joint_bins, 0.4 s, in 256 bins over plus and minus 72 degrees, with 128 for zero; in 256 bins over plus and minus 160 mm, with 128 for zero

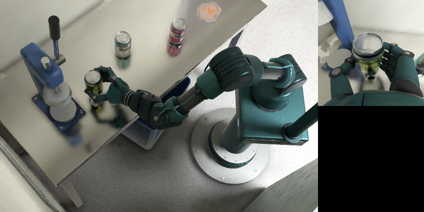R joints -27 42 101 55 -11 134, 749 77 981, 81 -49 -34, -52 -86 0, 60, tips 0 -45 144, 35 31 146, 12 33 146, -12 34 146, -35 33 146. Camera 611 726 2373, -7 -38 -92, -100 -3 8

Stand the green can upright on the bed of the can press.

123 127 126 116 120 117 93 128 128 128 128 128 128 128 128 128 128 128 128 128 128 128
